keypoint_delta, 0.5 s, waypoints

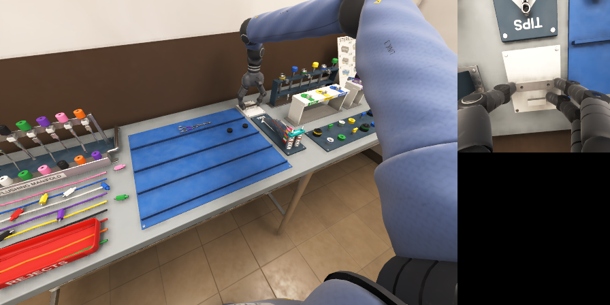R 118 514 902, 0 100 0, -96 0 -27, 62, tips 0 -44 177, 15 46 178, -15 35 177. Base. Head -14 44. Camera 538, 0 70 71, 100 0 0

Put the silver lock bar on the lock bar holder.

R500500500520500506481500495t500489500i500511500m500517501 E501500
